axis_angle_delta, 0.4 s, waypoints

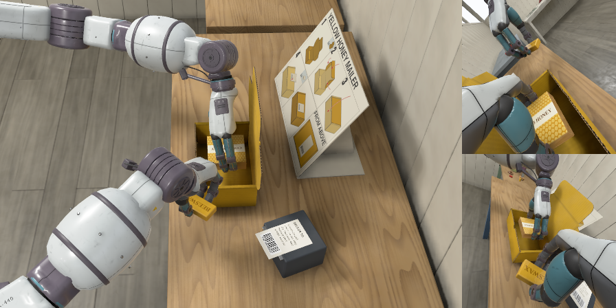R 700 -401 150, 0 0 -100, 82 57 0, 35, tips 21 29 153, 30 84 155, 6 85 155. L 844 -212 84, 17 -6 -98, 30 96 -1, 95, tips 22 0 153, 30 -115 155, 6 -116 155. Base. Camera 476 -1179 1197, 25 63 -74, 94 -35 2

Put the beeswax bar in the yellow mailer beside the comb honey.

right position: 0.0 0.0 0.0; gripper: 2.0; thumb: 0.1 1.5 -0.3; index: 0.0 -1.0 -0.2; middle: 0.0 -0.6 -0.2
left position: 0.0 0.0 -4.5; rotation: 0.03 -0.08 1.00 1.3; gripper: 8.0; thumb: 0.0 -1.9 0.1; index: -0.1 1.3 0.1; middle: 0.0 0.5 0.0
